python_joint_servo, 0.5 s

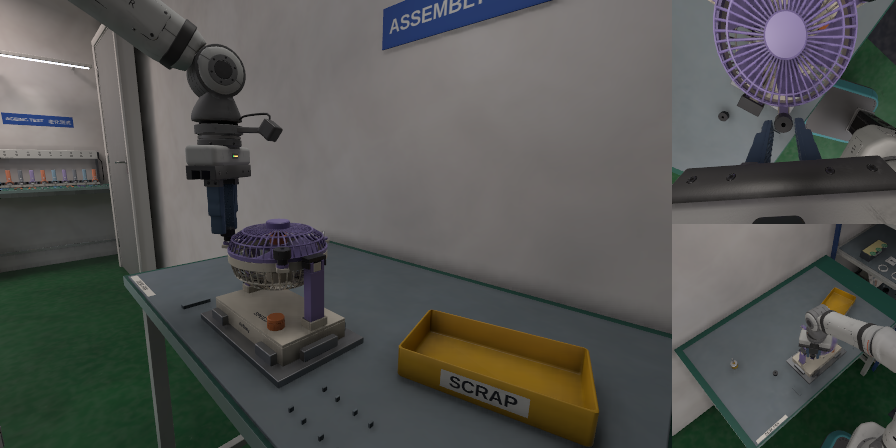R joints 23 6 115 0 59 45, 441 -164 172, 0 0 -100, -93 -37 0, 26. Torso joints 372. Base. Camera 98 -593 275, 83 53 -19, 54 -84 1
arm.servo_j([0.406, 0.106, 2.013, 0.000, 1.024, 0.791])
arm.gripper.move(0.026)
torso.move(0.372)
base.move(0.000, 0.000, 0.000)

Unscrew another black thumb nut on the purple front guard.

arm.servo_j([0.400, 0.115, 2.003, -0.005, 1.031, 1.585])
arm.gripper.move(0.010)
